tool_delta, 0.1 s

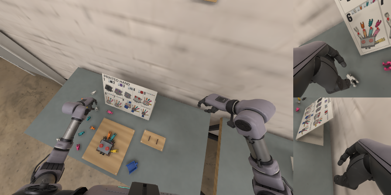R 329 544 167, 0 100 0, -62 0 78, 13, tips 15 27 124, 22 66 125, 5 44 74, -11 40 66, -27 38 59. L -436 777 253, 1 99 -11, -4 -11 -99, 17, tips 15 -24 124, 22 -69 126, 5 -44 74, -11 -40 66, -27 -38 59. Base. Camera 843, 0 92 39, 100 0 0

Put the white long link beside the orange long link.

R500500500500500500501t500500500i500500500m500500499r500500500l500500500 L474450495505502462501t500500501i500500500m500500500r500500500l500500500 B500500500
